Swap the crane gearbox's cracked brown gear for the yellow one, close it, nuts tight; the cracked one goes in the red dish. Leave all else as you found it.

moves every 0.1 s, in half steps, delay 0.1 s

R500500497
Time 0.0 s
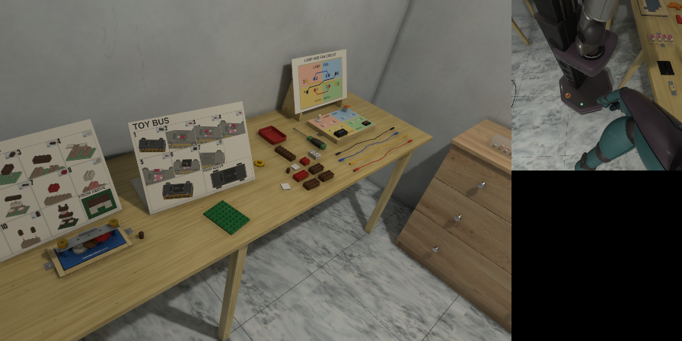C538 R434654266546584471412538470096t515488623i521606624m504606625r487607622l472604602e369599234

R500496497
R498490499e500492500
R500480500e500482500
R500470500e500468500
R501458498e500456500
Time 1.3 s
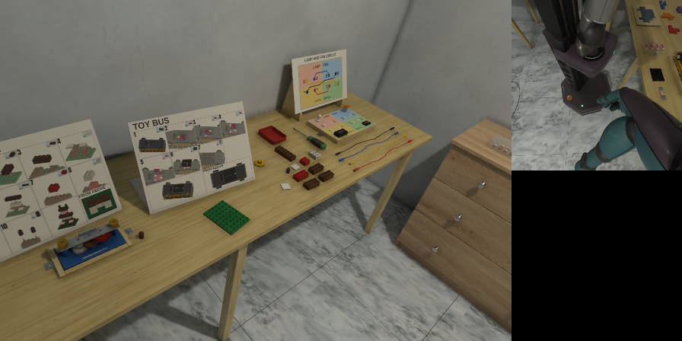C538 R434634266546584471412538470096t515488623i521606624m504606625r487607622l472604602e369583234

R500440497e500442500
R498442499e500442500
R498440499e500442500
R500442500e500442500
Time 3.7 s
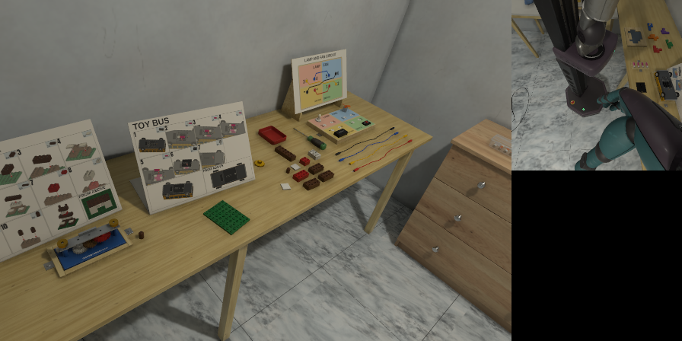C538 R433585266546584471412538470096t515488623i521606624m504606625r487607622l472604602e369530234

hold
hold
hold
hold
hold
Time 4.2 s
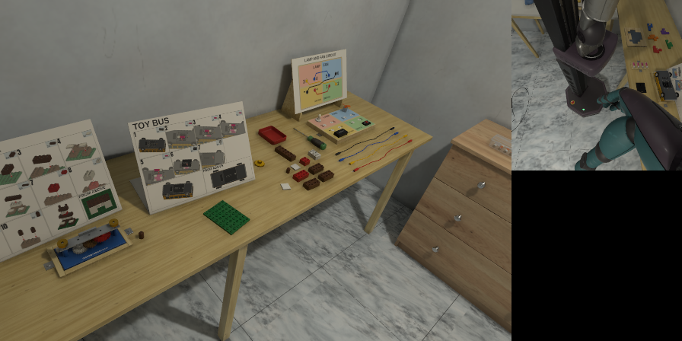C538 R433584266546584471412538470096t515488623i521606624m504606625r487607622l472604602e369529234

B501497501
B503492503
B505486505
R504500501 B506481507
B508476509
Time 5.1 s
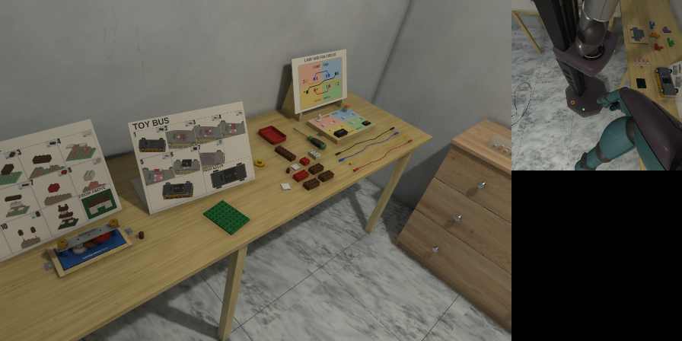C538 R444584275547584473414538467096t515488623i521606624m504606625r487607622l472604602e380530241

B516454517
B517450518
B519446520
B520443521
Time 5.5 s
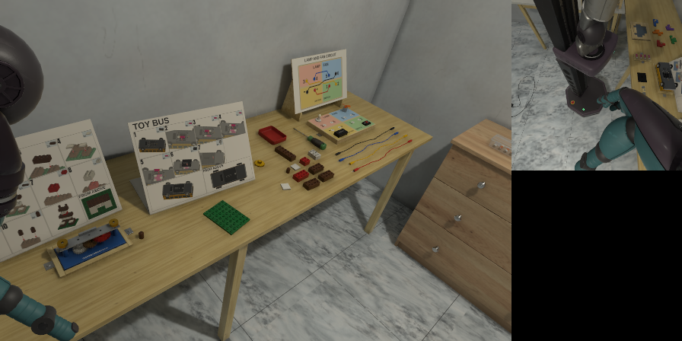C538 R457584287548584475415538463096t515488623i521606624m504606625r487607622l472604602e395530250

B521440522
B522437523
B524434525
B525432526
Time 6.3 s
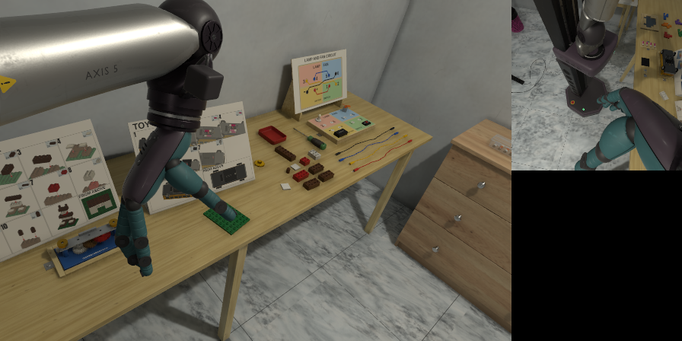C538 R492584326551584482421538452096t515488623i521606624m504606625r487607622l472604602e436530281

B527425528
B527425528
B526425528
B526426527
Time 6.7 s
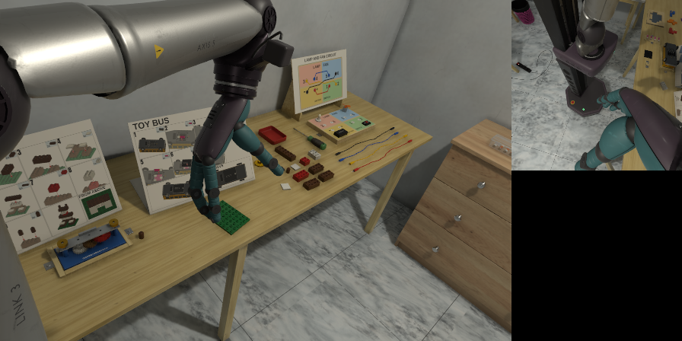C538 R510584352553584486425538446096t515488623i521606624m504606625r487607622l472604602e457530302

B526426527
B526427527
B526428527
B525431526
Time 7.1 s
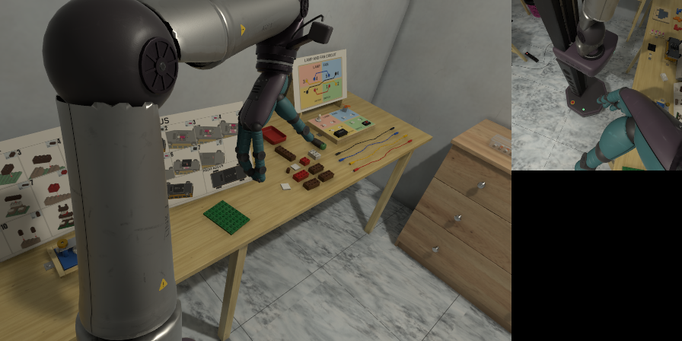C538 R525584377553584490430538440096t515488623i521606624m504606625r487607622l472604602e477530324

B524433525
B523435524
B522437523
B521440522
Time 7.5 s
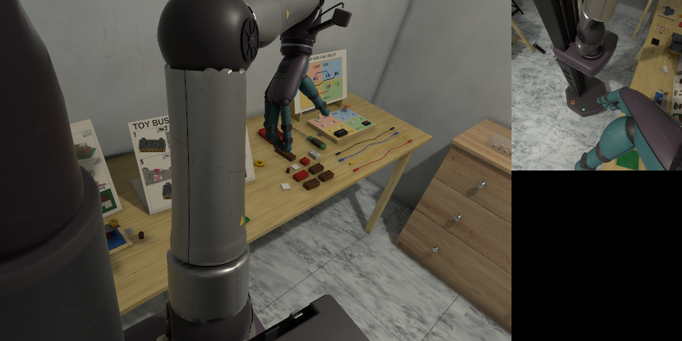C538 R539584405554584495435538435096t515488623i521606624m504606625r487607622l472604602e496530350

B520444521
B518448519
B517451518
B515455517
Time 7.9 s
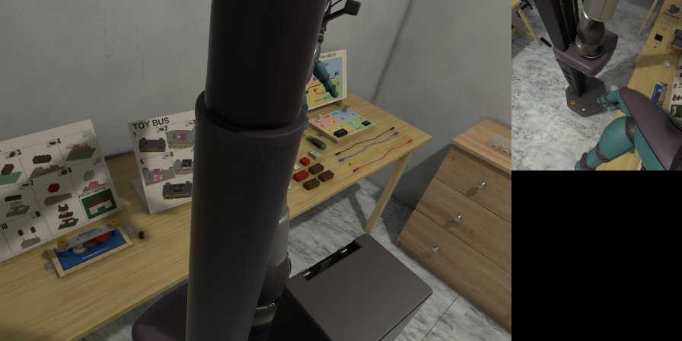C538 R546584424554584497438538431096t515488623i521606624m504606625r487607622l472604602e505530364

B514459515
B512464513
B511468512
B509473510
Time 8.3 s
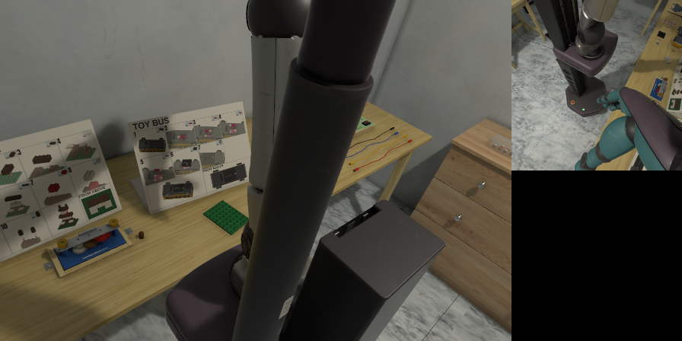C538 R552584440554584500441538429096t515488623i521606624m504606625r487607622l472604602e514530378

B508478508
B506483506
B504488505
B502493503
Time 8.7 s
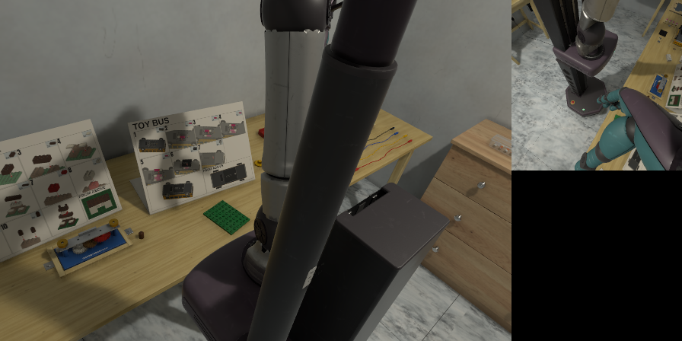C538 R555584449554584501443538427096t515488623i521606624m504606625r487607622l472604602e518530386

hold
hold
hold
hold
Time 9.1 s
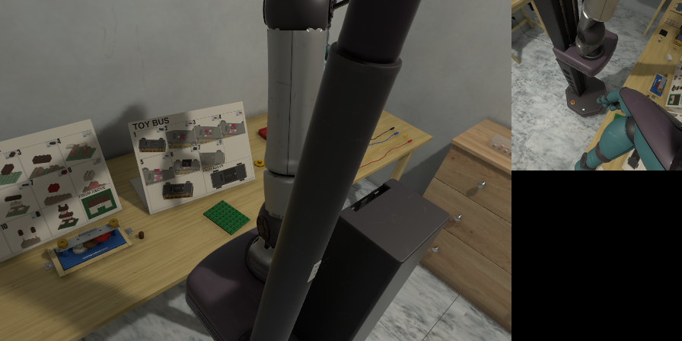C538 R555584450554584502443538427096t515488623i521606624m504606625r487607622l472604602e519530388

hold
hold
Ri501500500r500495501
Rm501500500r500472499l501485506
Ri502500500m502500500r501440477l505454502
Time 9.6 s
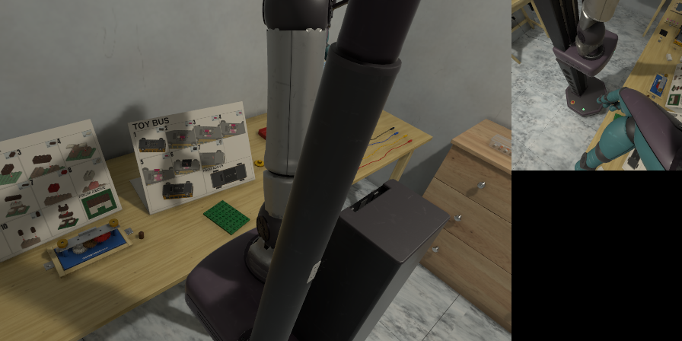C538 R555584450554584502443538427096t515488623i522605624m504606625r487603622l472604603e519530388

Rr502442452l507437477
Rr505468448l506454454
Rr502494469l504483460
Rr500500490l501499481
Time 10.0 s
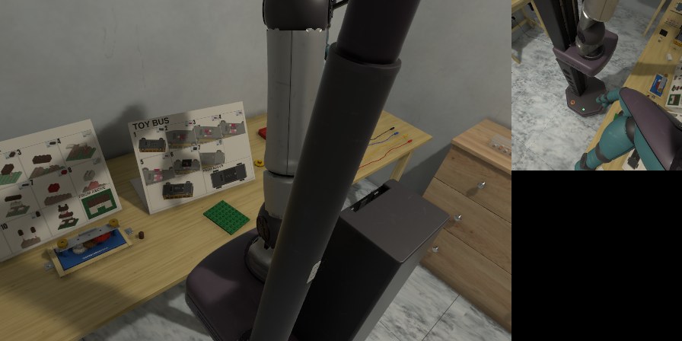C538 R555584450554584502443538427096t515488623i523606624m506606625r490540572l478537572e519530388

Rr500500498l500501494
R497504497503504503500t500509501i500488501m500491500r500500498l501501496
R486518498512512505500t500512501i500485501m500488500
R473538498519520509500t500513501i501487500m500488500r500500499
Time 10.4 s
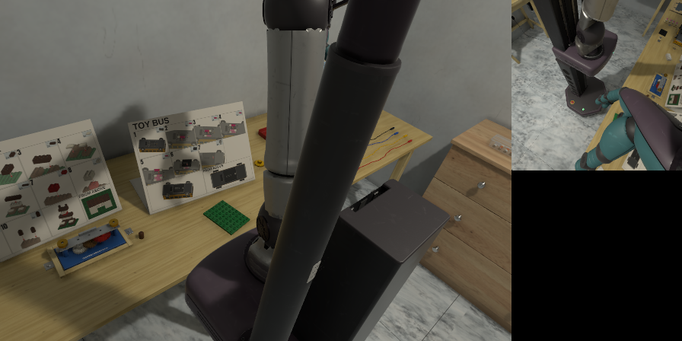C538 R555584450554584502443538428092t515493624i523598626m506601625r490540566l479539560e519530388

R457558497524526513500t500512500i501489500m500488500
R443576498525530514500t500513500i500488500m500488500
R430590497525532517500t500512500i500488500m500488500
R421602500525532517500t500510500i500495500m500489500
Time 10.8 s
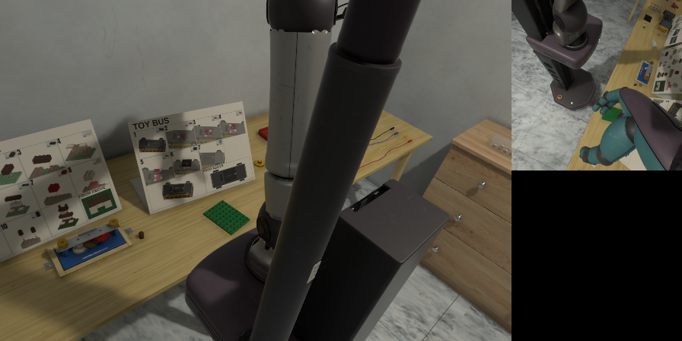C538 R548594451550587505432543441059t515509624i524582625m506585625r490540566l479539560e520528384

R415608497524532518500t500503500i500497500m500495500
R409608495522532517500t500503500m500496500
R403606492521534518500t500501500i500498500
R400602490521534518500t501514498i499492499m500492498r500500498l500500498
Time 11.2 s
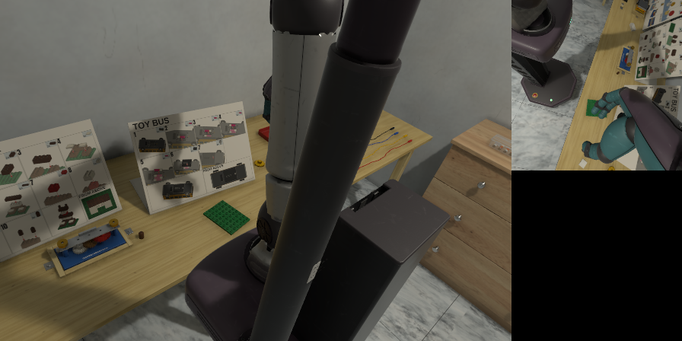C538 R533612451543590508418542461046t515516624i524577625m506577625r490540566l479539560e520527378

R396598486520534520500t500503500i500498500m500498500r499500500l500499500
R394592481518534519500t500499500i500502500m501502500r500500501
R389588478517536520500r500500501l500500501
R388586476515536519500i500502500m500502500
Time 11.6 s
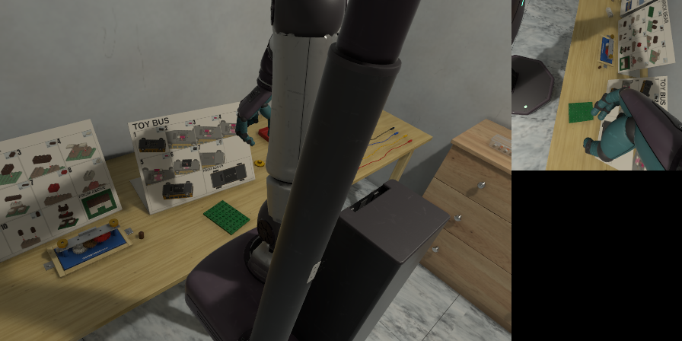C538 R518626449537593509410538479041t515520624i524575625m506575625r490540566l479539560e520527376

R385582474515536519500
R383578472513536519500t500499500
R383574469513536519500
R382572468511538521500e469506508
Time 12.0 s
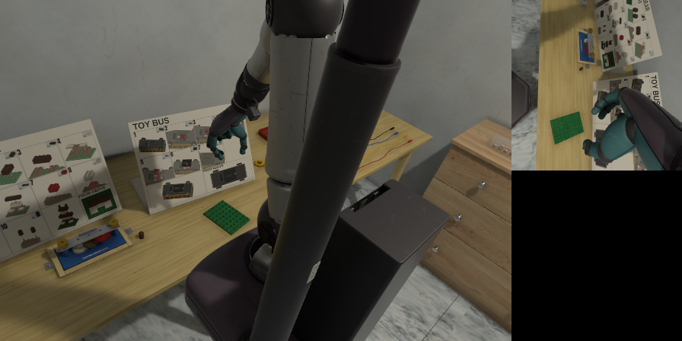C538 R500638446529595510404530500044t515518624i524576625m506576625r490540566l479539560e519527376

R380572467510538519500
R380572467508538521500
R379572465507538519500
R385568468505538518500
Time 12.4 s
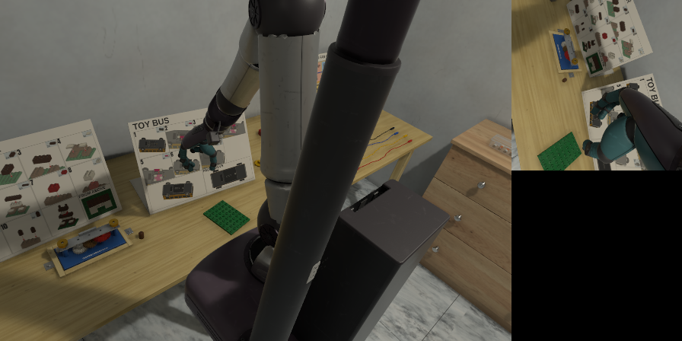C538 R481650441522597509404519520044t515517624i524576625m506576625r490540566l479539560e514528377

R397560471505534515500
R409552476502530513500
R415546479501528511500e452524530
R415546479499528513500e421530508
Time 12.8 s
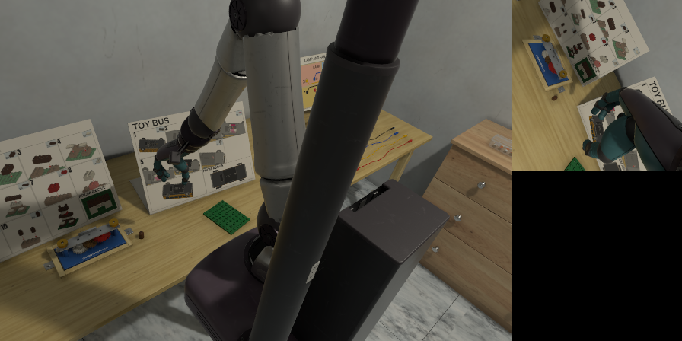C538 R464659437516598508408511538044t515517624i524576625m506576625r490540566l479539560e507531383

R411546480499528513500e394538481
R409548479499532513500e374548459
R407550479501536514500e367558439
R411550478500538516500e370564426
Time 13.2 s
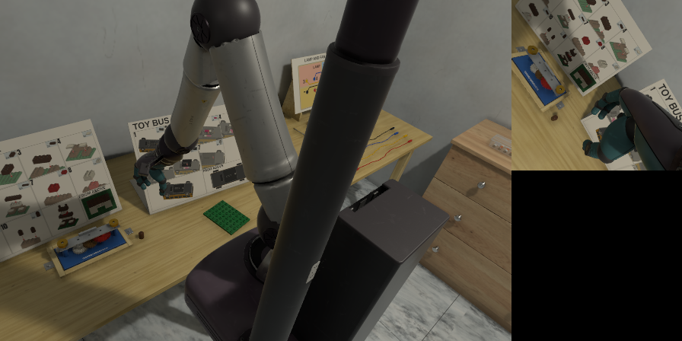C538 R450667434511599505415507552044t515517624i524576625m506576625r490540566l479539560e494536383

R419546480498540514500e381568417
R432538483495540514500e401564419
R445532487495540514500
R461522490495534512500
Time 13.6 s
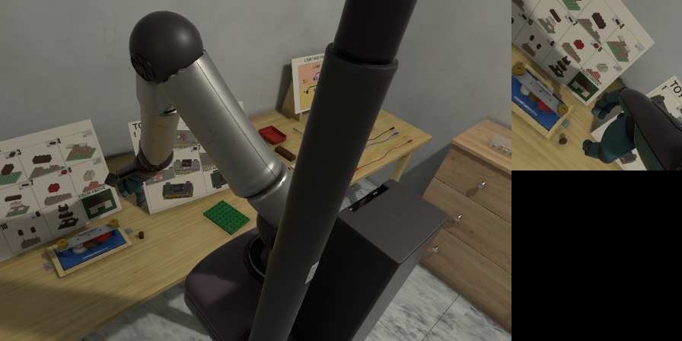C538 R437674431504600502427502568044t515517624i524576625m506576625r490540566l479539560e475545373

hold
R491504498
hold
hold
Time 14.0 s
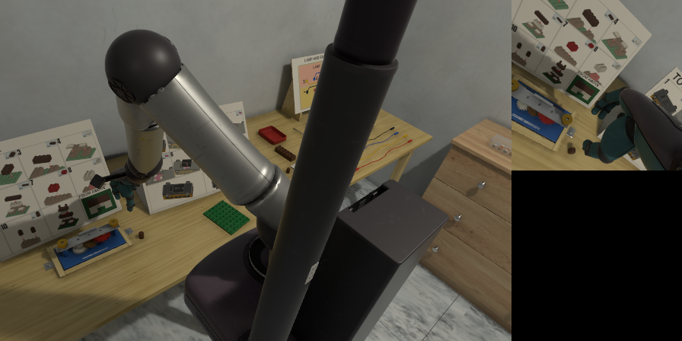C538 R433677430500600500436500577044t515517624i524576625m506576625r490540566l479539560e469550367

hold
hold
hold
R506498500
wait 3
R500500500500508500500
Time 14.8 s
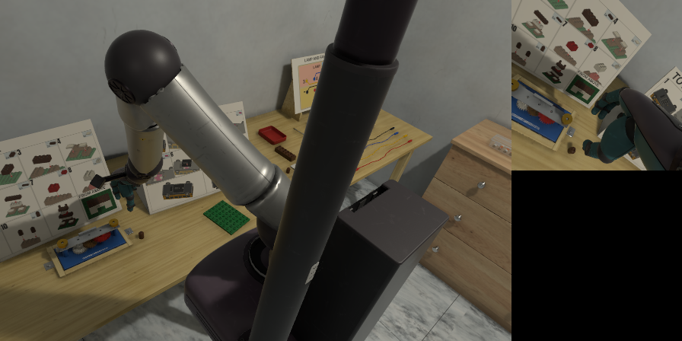C538 R433677430500600500436500577044t515517624i524576625m506576625r490540566l479539560e469551366

R494510498500544500500e469532438
R484522497500586500500e452556410
R474534496500620500500e444570419
R466542499503638500500e448566471
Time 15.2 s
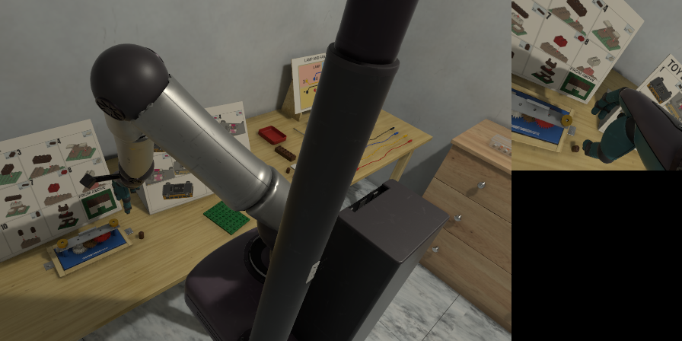C538 R432679429501600498456502590044t515517624i524576625m506576625r490540566l479539560e466554361

R466546499504644501500e456556536
R469546499503646500500e461554590
R472540499503646500500e466558630
R477532499501640498500e476564646
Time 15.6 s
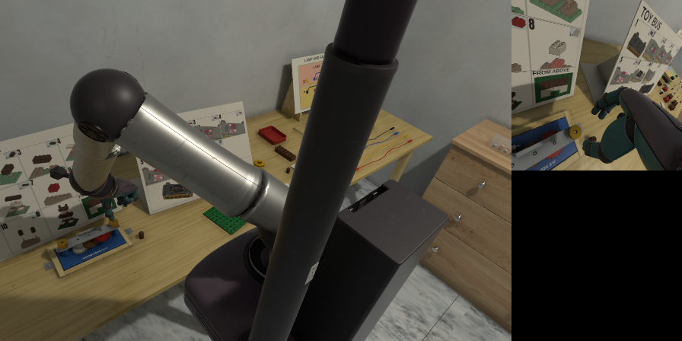C538 R426686429499600499530501595044t515517624i524576625m506576625r490540566l479539560e458563361

R484520500501604498500e485554617
hold
R500500500498526499500
hold
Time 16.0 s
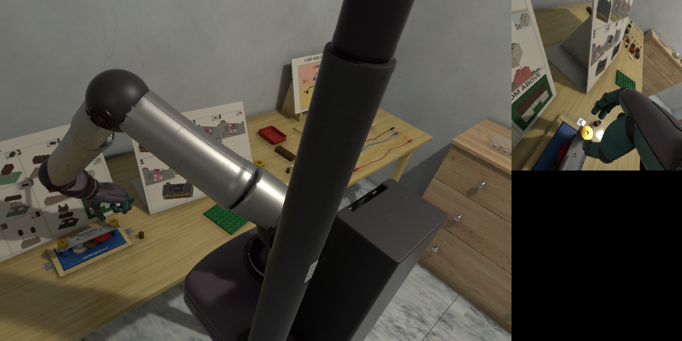C538 R424690430500600501574500567044t515517624i524576625m506576625r490540566l479539560e455571379

hold
hold
R503500500
R503502497
R505506494e499504504
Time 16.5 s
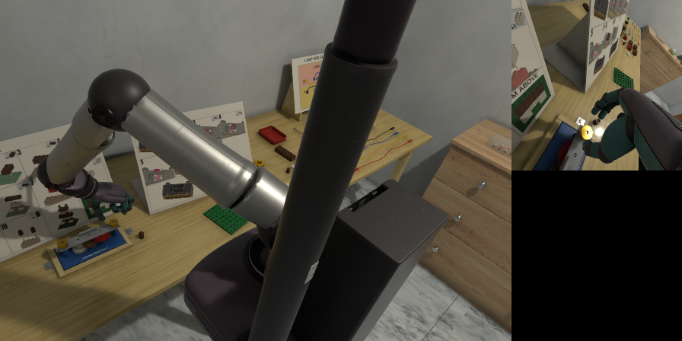C538 R424690429500600500576500565044t515517624i524576625m506576625r490540566l479539560e455571380

R505510494502500501500e501504511
R504512495e501506517
R504512498e501508520
R501514498e500510518
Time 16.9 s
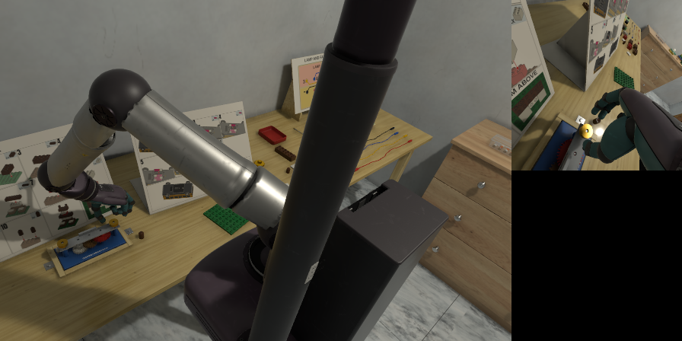C538 R424691429500600500576500565044t515517624i524576625m506576625r490540566l479539560e456572382

R503514500e500510518
R503514500e500512521
R503512500e500512521
R501514498e500512521
